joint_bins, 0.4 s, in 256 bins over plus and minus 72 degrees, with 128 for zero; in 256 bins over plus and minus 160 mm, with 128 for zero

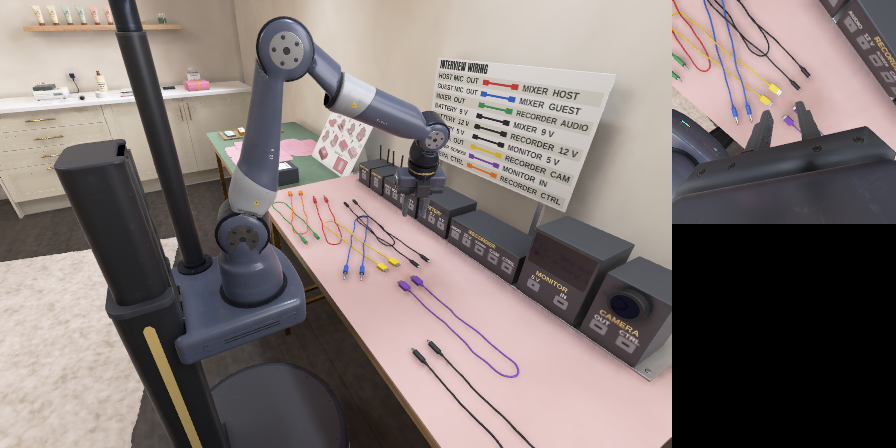R joints 15 24 90 13 65 -85, 480 -68 1012, 9 19 -98, 90 -45 -1, 35. Torso joints 495. Base. Camera -42 -670 1429, 38 77 -51, 89 -45 -1

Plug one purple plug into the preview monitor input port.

146 153 123 143 130 62 81 128 128 128 128
